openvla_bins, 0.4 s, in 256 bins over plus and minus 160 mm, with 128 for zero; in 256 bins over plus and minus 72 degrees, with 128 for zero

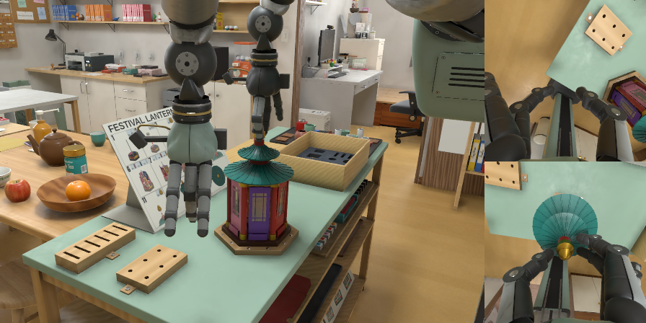R 46 -70 910, -1 94 33, 27 -32 91, 36, tips 0 -28 145, 23 26 147, 0 26 146, -23 103 129. L -80 74 656, -2 95 33, -1 -33 95, 33, tips 0 26 144, 23 -103 129, 0 -24 147, -23 -103 129. Base. Camera 1310, 1 -94 -33

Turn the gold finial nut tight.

127 126 132 129 46 99 71 128 128 128 128 127 128 128 128 128 128 128 128 128 128 128 128 128 128 67 128 128 128 128 128 128 128 128 128 128 128 128 128 128 128
